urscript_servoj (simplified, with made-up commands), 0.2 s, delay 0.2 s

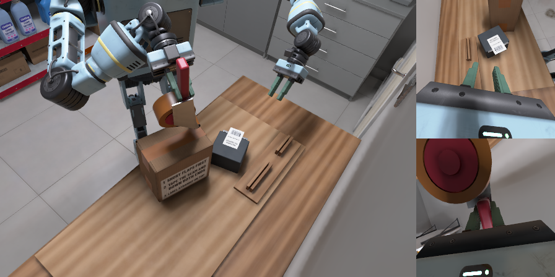R joints 78 23 -55 121 19 -106 -111, 518 -95 427, 89 0 -46, 6 99 11, 22. L joints 88 75 -92 106 120 -43 -78, 459 294 229, 31 -66 -68, -94 -11 -31, 33. Torso joints 513. Base. Camera 1008 -331 938, -52 34 -78, 46 88 8
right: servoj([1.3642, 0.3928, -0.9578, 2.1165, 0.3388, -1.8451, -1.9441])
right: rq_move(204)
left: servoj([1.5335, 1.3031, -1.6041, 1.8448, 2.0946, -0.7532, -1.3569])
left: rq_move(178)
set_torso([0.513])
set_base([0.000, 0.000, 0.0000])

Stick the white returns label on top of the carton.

right: servoj([1.2298, 0.5086, -0.7117, 2.0998, 0.4731, -1.7930, -1.8172])
right: rq_move(255)
left: servoj([1.5344, 1.3869, -1.7483, 2.1094, 1.6451, -0.3042, -1.2094])
left: rq_move(176)
set_base([0.000, 0.000, -0.0005])
